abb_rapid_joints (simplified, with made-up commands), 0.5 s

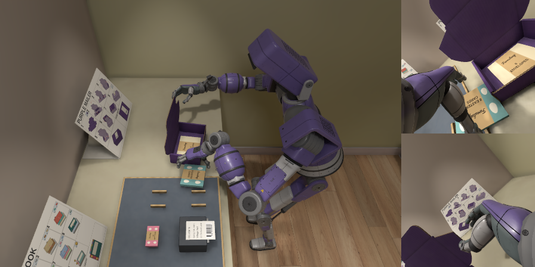R joints 24 48 -3 92 125 -25 5, 557 -293 1003, 42 90 -14, 91 -42 6, 44, tips 15 17 124, 21 76 126, 4 77 125, -12 77 122. L joints 58 30 -52 121 16 -95 48, 471 79 920, 3 10 -99, -99 13 -2, 96, tips 13 21 118, 21 -114 121, 4 -116 120, -13 -116 116. Torso joints 465. Base. Camera 447 903 2048, 0 -67 -74, -100 -1 1
T_ROB_R: MoveAbsJ [24.2,47.9,-3.4,92.0,124.5,-24.6,5.3], v10, fine, tool0;
T_ROB_R: g_MoveTo 44.4;
T_ROB_R: Set_thumb [14.7,17.1,124.3];
T_ROB_R: Set_index [21.0,76.5,125.6];
T_ROB_R: Set_middle [4.2,76.6,125.0];
T_ROB_R: Set_ring [-12.4,77.3,121.7];
T_ROB_L: MoveAbsJ [58.2,29.9,-52.0,120.6,16.2,-95.0,48.4], v10, fine, tool0;
T_ROB_L: g_MoveTo 96.0;
T_ROB_L: Set_thumb [13.0,21.0,117.9];
T_ROB_L: Set_index [20.7,-113.9,120.6];
T_ROB_L: Set_middle [4.0,-116.2,120.0];
T_ROB_L: Set_ring [-12.7,-116.3,116.0];
Set_torso [465.3];
Set_base [0.0,0.0,0.0];

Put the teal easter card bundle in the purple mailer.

T_ROB_R: g_MoveTo 44.5;
T_ROB_R: Set_thumb [14.9,17.3,124.2];
T_ROB_R: Set_index [21.5,76.8,125.6];
T_ROB_R: Set_ring [-12.5,76.6,121.7];
T_ROB_L: MoveAbsJ [58.0,27.1,-57.8,117.0,8.5,-96.7,48.3], v60, fine, tool0;
T_ROB_L: Set_thumb [14.8,22.1,117.2];
T_ROB_L: Set_index [20.9,-118.2,117.5];
T_ROB_L: Set_middle [4.0,-116.5,119.9];
T_ROB_L: Set_ring [-12.6,-116.5,115.8];
